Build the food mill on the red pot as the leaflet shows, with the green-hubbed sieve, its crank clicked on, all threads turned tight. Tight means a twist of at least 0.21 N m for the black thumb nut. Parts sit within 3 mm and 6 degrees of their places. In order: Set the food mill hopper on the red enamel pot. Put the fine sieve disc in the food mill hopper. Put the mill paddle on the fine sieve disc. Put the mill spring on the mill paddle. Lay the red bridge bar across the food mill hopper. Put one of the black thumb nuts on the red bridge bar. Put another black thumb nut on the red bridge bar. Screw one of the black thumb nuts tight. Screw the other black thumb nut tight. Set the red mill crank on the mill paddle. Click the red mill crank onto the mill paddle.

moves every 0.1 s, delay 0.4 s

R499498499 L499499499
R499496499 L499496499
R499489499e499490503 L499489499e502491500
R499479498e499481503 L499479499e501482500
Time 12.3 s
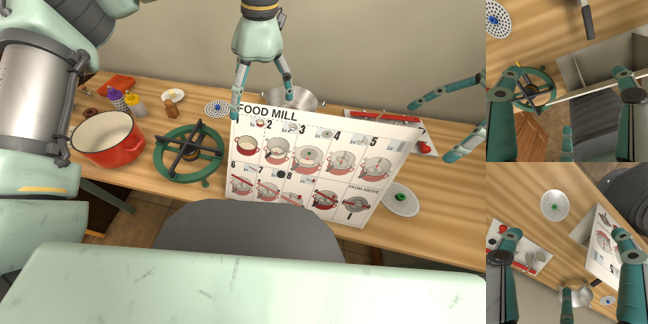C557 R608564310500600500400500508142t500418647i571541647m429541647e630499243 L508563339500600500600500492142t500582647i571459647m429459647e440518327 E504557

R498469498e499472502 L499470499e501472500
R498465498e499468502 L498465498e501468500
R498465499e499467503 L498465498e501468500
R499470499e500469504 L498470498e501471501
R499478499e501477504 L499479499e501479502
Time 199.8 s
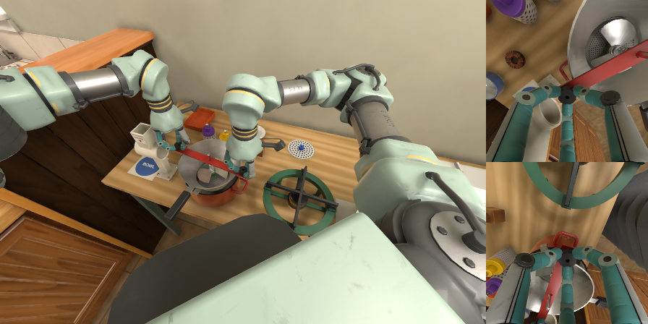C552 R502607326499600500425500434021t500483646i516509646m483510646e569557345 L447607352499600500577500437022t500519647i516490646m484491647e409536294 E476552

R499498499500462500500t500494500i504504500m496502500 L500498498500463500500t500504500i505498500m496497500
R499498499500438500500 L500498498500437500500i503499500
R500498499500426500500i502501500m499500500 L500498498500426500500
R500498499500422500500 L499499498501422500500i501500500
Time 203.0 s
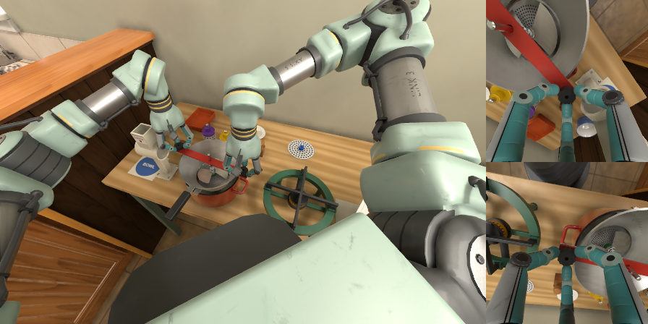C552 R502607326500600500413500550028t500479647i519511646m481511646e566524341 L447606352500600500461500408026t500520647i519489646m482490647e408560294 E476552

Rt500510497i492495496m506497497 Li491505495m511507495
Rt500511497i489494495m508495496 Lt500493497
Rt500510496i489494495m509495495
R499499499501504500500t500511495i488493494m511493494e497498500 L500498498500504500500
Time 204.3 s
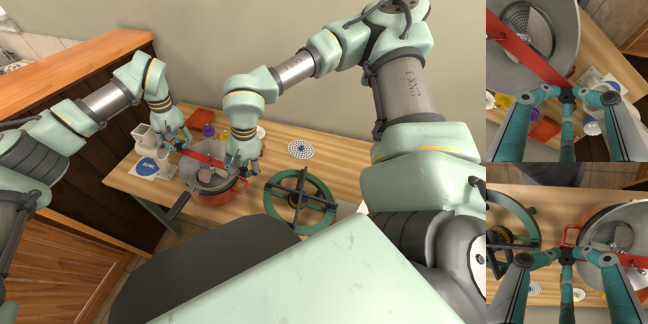C552 R502607326500600500448500585021t500482647i516509646m484510646e567527342 L447607352500600500422500438022t500518646i517490646m483491647e407555294 E476552

R500499498501579500500 L500498498500579499500m514506494
R500499498500579500500i486494493m511491494 L500498498500578500500
R500499498500579499500e499512502 L500499498500578500500i491507495m512505494
R500499498500579500500 L499498498500579500500i489507494m513506493
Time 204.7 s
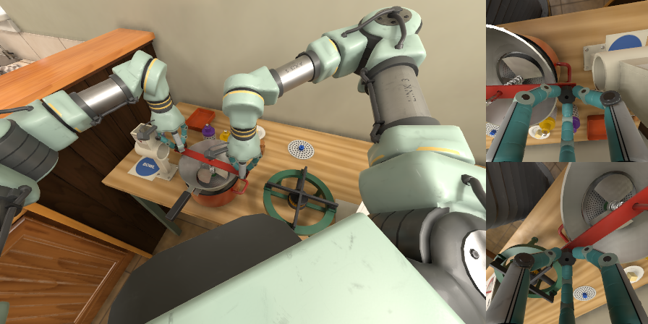C552 R502607326500600499528501596021t500482647i516509646m484510646e568531343 L447607352500600500401500515022t500518646i516490646m483491646e407550294 E476552

R500499498500579499500 L499499498500579500500t500492497i491506496m511505495
R500499498500579500500 L499498498500579500500t500491496i489507494m512505494
R500499498500579500500 L499499498500579500500t500490496i488508494m514506494
R500499498500579500500 L499498498500579500500i488508493m515507493
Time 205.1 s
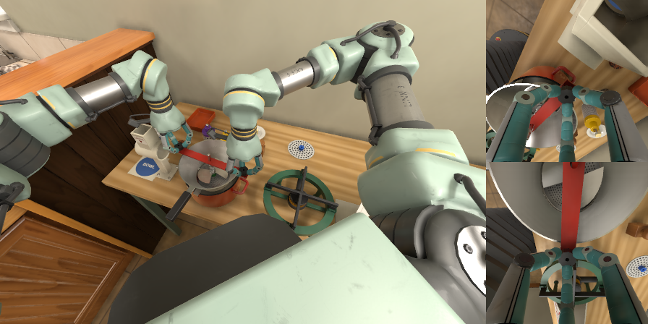C552 R502607326500600500590500544021t500482647i516509646m483509646e569536344 L447607352500600500444500583022t500518646i517490646m484491646e407546294 E476552

R499499498500579499500 L499498498500579500500
R499499498500579499500 L499499498500578500500e503496501
R499499498500579500500 L499499499500578499500
R499499498500578500500 L499499499500578499500t500492496i490507495m512505494
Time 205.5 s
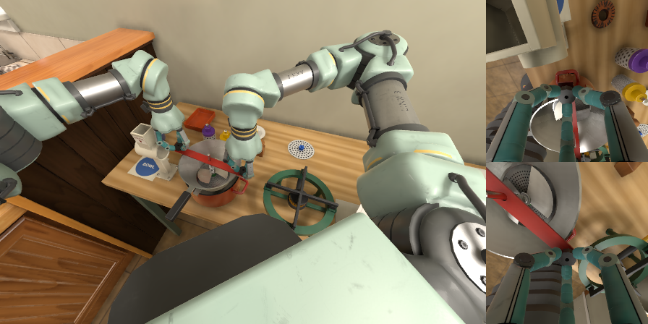C552 R502607326499600500593500464021t500482647i516510646m483509646e569541344 L447607352500600499524501597022t500518646i517490646m484491646e408542294 E476552

R499499498500578500500 L499498498500579499500t500493497i492506496m511504495
R499499498500579500500 L499499498500579500500
R499499499500579500500i487492493m513492493 L499499498501579500500t500492496i491507495
R499499499500579500500 L499499499501579500500t500491496i489507494m513506494
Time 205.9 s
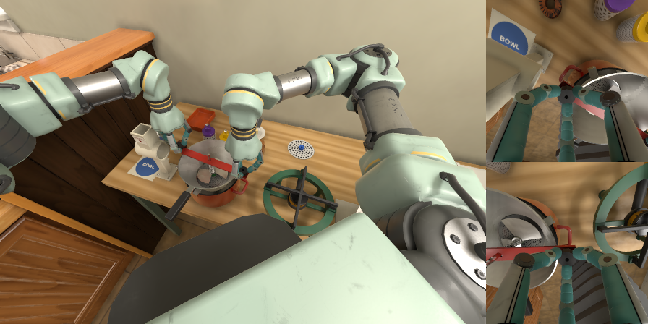C552 R502607326500600500536500407021t500482647i516510646m483509646e569547345 L447607352500600499588501548021t500518646i517490646m484491646e408540294 E476552

R499499499500579500500t500508497i490494495m510493495 L499499498500579500500t500494498i493505497m508504497
R499499499500579500500t500503499i496498499m503497499 L499499498500579500500t500498499i498502499m503501499
R499499499500576500500t500499500i500501500m499500500 L500499498500576500500t500501500i501500500m499500500
R500499499500559500500t500498500i501501500m498501500 L500499498500559500500t500502500i502499500m498499500
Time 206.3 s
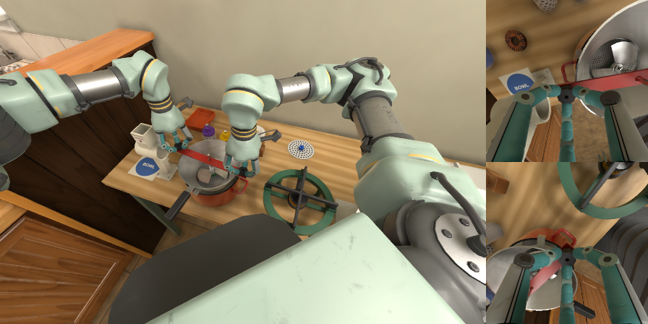C552 R502607326500600500456500410021t500482647i516510646m483510646e569553345 L447607352500600500595500468022t500518646i517490646m484490647e408537294 E476552

R500499499500535500500t500497500i502502500m496501500 L500499498500535500500t500503500i503499500m497498500
R500499499500496500500t500496500i502503500m496501500 L500499498500496500500t500505500i503499500m497497500
R500499498500462500500t500495500i503503499m496502500 L500498498500462500500t500505500i504498500m496497500
R500499498500437500500 L500498498500438500500i502499500
